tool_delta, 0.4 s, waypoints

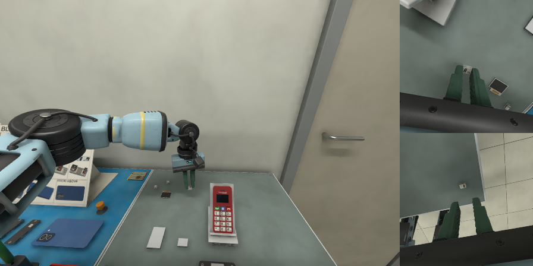R 303 353 42, 0 100 0, 100 0 -4, 22. L -39 368 394, 3 99 -10, -97 0 -26, 13. Base. Head 22 22. Camera 443, 0 38 93, 100 0 0

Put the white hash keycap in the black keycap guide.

R500500500 L513523497496500534497 B500500500
